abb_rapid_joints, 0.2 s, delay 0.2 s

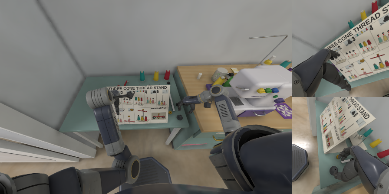R joints 82 43 -68 86 74 -91 -48, 406 -335 128, -20 11 -97, 69 72 -6, 45, tips 15 17 124, 24 77 126, 6 77 126, -10 41 66, -21 39 60. L joints -62 34 50 117 -31 -98 -8, 453 95 242, 0 0 -100, -100 0 0, 96, tips 15 12 123, 21 -106 124, 4 -106 125, -13 -107 122, -28 -104 102. Torso joints 613. Base. Camera 107 -14 718, 61 -10 -78, -16 -99 0
T_ROB_R: MoveAbsJ [81.7,42.6,-68.1,86.4,73.9,-91.0,-48.5], vmax, fine, tool0;
T_ROB_R: g_MoveTo 45.3;
T_ROB_R: Set_thumb [15.1,16.8,124.2];
T_ROB_R: Set_index [23.6,77.2,125.8];
T_ROB_R: Set_middle [6.0,77.0,125.6];
T_ROB_R: Set_ring [-9.7,40.6,66.1];
T_ROB_R: Set_little [-20.9,39.4,59.6];
T_ROB_L: MoveAbsJ [-62.2,34.4,50.1,117.2,-31.0,-97.8,-7.6], vmax, fine, tool0;
T_ROB_L: g_MoveTo 96.0;
T_ROB_L: Set_thumb [15.0,12.0,123.1];
T_ROB_L: Set_index [21.1,-105.7,124.2];
T_ROB_L: Set_middle [4.0,-106.2,125.3];
T_ROB_L: Set_ring [-12.5,-106.9,121.5];
T_ROB_L: Set_little [-28.2,-104.4,102.2];
Set_torso [613.5];
Set_base [0.0,0.0,0.0];

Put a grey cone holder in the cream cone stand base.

T_ROB_R: MoveAbsJ [70.2,46.6,-67.4,66.4,80.5,-93.5,-68.1], vmax, fine, tool0;
T_ROB_R: g_MoveTo 46.2;
T_ROB_R: Set_thumb [15.2,15.7,124.0];
T_ROB_R: Set_index [23.6,77.4,125.9];
T_ROB_R: Set_middle [6.0,77.2,125.9];
T_ROB_R: Set_ring [-9.8,40.9,66.1];
T_ROB_R: Set_little [-20.6,39.3,59.7];
